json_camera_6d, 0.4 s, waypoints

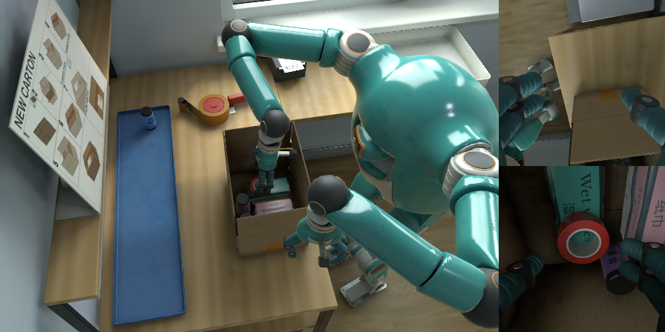R 30 35 1247, -14 59 79, 15 80 -58, 69, tips 0 -44 145, 12 42 147, -12 43 147. L 141 192 931, 2 60 80, -100 -3 5, 72, tips 0 46 146, 12 -44 146, -12 -44 147. Base. Camera 1144, -2 -58 -81
{"right": {"position": [0.030, 0.035, 1.247], "rotation": [0.979, -0.032, 0.202, 0.145, 0.804, -0.577], "gripper": 0.069, "thumb": [0.000, -0.044, 0.145], "index": [0.012, 0.042, 0.147], "middle": [-0.012, 0.043, 0.147]}, "left": {"position": [0.141, 0.192, 0.931], "rotation": [-0.055, 0.802, -0.595, -0.998, -0.033, 0.047], "gripper": 0.072, "thumb": [0.000, 0.046, 0.146], "index": [0.012, -0.044, 0.146], "middle": [-0.012, -0.044, 0.147]}, "base": [0.000, 0.000, 0.000]}

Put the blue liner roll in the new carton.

{"right": {"position": [0.034, -0.060, 1.117], "rotation": [0.979, -0.032, 0.201, 0.144, 0.805, -0.576], "gripper": 0.070, "thumb": [0.000, -0.044, 0.145], "index": [0.012, 0.043, 0.147], "middle": [-0.012, 0.043, 0.147]}, "left": {"position": [0.141, 0.192, 0.931], "rotation": [-0.055, 0.802, -0.595, -0.998, -0.033, 0.047], "gripper": 0.072, "thumb": [0.000, 0.046, 0.145], "index": [0.012, -0.044, 0.146], "middle": [-0.012, -0.044, 0.147]}, "base": [0.000, 0.000, 0.000]}
